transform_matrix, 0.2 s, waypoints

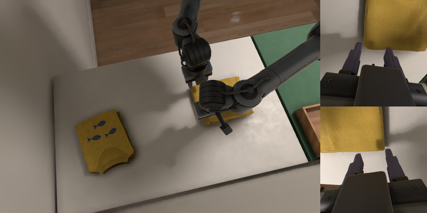R 235 34 87, -15 8 -99, 88 -45 -17, 48. L 300 156 87, -15 7 -99, -87 46 17, 48. Base. Camera 554 201 764, -20 -27 -94, -74 67 -3
right matrix: 0.458 0.877 -0.147 0.235 0.889 -0.451 0.078 0.034 0.002 -0.167 -0.986 0.087; gripper: 0.048
left matrix: -0.465 -0.873 -0.150 0.300 -0.886 0.459 0.074 0.156 0.004 0.167 -0.986 0.087; gripper: 0.048
base: 0.000 0.000 0.000

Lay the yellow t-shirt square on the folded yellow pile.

right matrix: 0.460 0.875 -0.151 0.246 0.888 -0.454 0.075 0.029 -0.003 -0.169 -0.986 0.075
left matrix: -0.465 -0.873 -0.149 0.310 -0.886 0.458 0.076 0.151 0.002 0.168 -0.986 0.075
